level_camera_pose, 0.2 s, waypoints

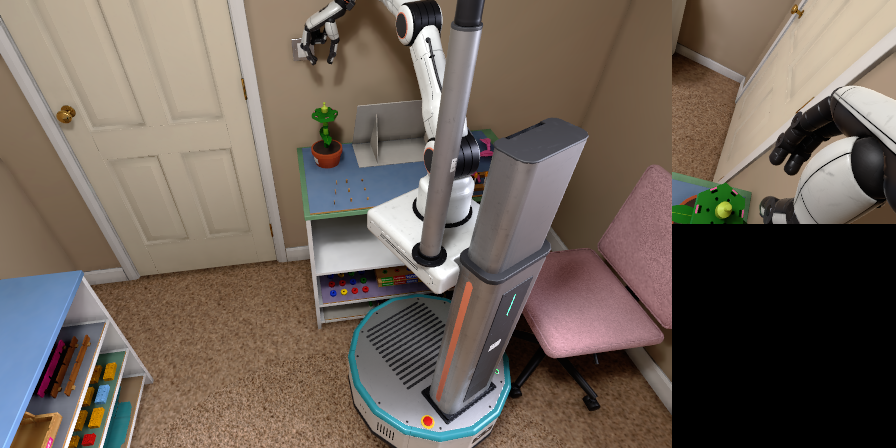R -72 558 1531, 0 100 1, -99 -1 14, 36, tips 21 37 177, 34 95 178, 9 95 178, -14 57 94, -30 55 84. Base. Camera 1766, -2 67 74, 100 4 0
R482640633500600501401499514036t500500500i500500500m500500500r500500500l500500500 B500500500

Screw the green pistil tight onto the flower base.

R482653633499600500401499488036m499500500r500500499
